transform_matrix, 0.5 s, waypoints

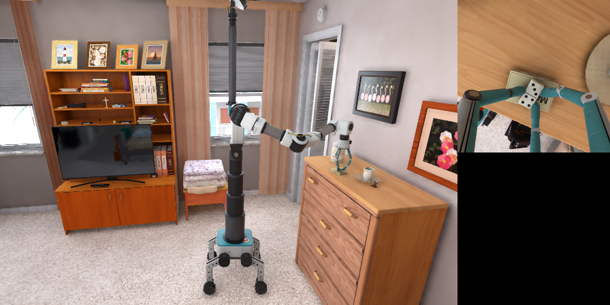R 705 -188 35, 0 0 -100, 10 -99 0, 25, tips 0 -22 199, 14 11 198, -13 11 198. Base. Camera -68 -1799 669, 1 95 -31, 100 -1 0
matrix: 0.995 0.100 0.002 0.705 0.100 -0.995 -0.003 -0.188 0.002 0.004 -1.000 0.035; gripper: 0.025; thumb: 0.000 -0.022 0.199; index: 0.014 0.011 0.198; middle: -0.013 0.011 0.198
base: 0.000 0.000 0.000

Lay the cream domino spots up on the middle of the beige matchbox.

matrix: 0.995 0.100 0.003 0.705 0.100 -0.995 -0.003 -0.188 0.002 0.003 -1.000 0.029; gripper: 0.010; thumb: 0.000 -0.016 0.198; index: 0.013 0.008 0.197; middle: -0.012 0.006 0.196
